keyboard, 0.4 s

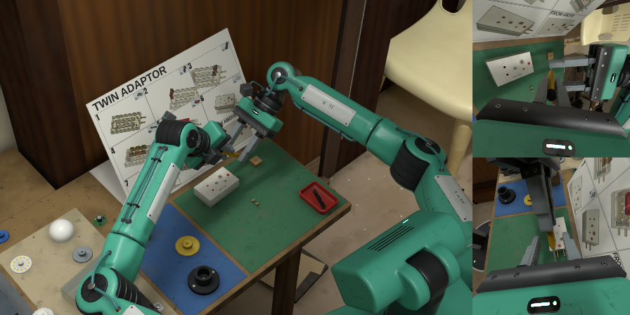R 25 1378 1268, -54 68 -50, -68 0 73, 42. L 2 1358 1247, 50 73 47, 68 -66 30, 14. Camera 1493, 1 74 67, 100 -2 0

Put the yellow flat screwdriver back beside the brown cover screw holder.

R> f1 x42 L> x14
